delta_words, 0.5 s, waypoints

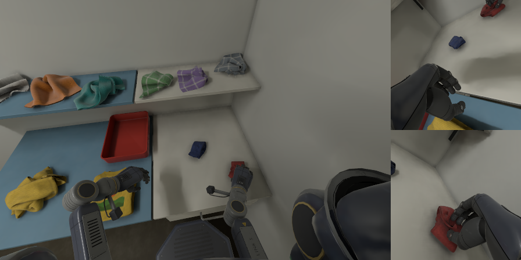R 197 689 267, 19 89 41, 37 -45 81, 20, tips 15 30 124, 21 65 126, 4 64 125, -12 65 122, -28 66 109. L -228 639 202, 6 100 7, -64 9 -76, 23, tips 15 -28 124, 21 -66 125, 4 -66 125, -12 -66 121, -28 -68 109. Base. Head -10 52. Camera 1490, 0 79 61, 100 0 0

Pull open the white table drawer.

R left 7 up 18 near 12 tipnear 3 ccw 1 tipleft 1 open 2t500498500i500500500m500501501r500500499l500501500 L right 0 open 1t500500500m500501500r500500500l500500499
